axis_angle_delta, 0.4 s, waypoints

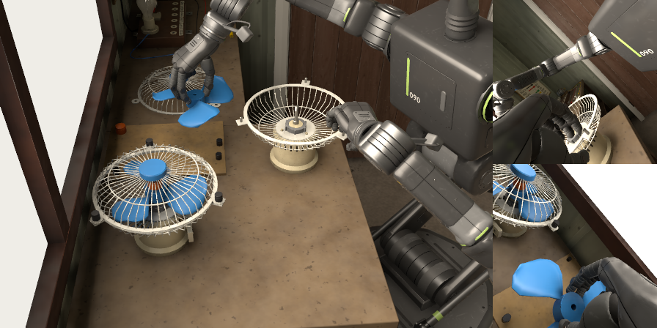R 573 -264 986, 1 0 -100, 100 -2 1, 34, tips 15 20 125, 25 68 126, 7 71 125, -10 41 57, -21 41 51. L 365 39 987, -9 -50 -86, 35 79 -50, 25, tips 15 -27 125, 21 -67 125, 5 -66 126, -12 -68 121, -27 -69 109. Base. Camera 997 760 1698, -37 -67 -64, -87 48 -1

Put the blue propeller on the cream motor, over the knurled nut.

right position: -7.2 5.5 3.9; rotation: 0.01 0.01 1.00 16.7; gripper: 1.9; thumb: 0.2 2.0 -0.4; index: -0.1 -0.9 -0.2; middle: 0.0 -0.9 -0.3; ring: 0.0 0.1 -0.1; little: 0.1 0.0 0.0
left position: 0.0 0.0 0.0; gripper: 2.5; thumb: 0.0 0.0 0.0; index: 0.0 0.0 0.1; middle: 0.0 0.0 0.0; ring: -0.1 0.0 0.0; little: 0.0 0.0 0.0
base: 0.0 0.0 0.0
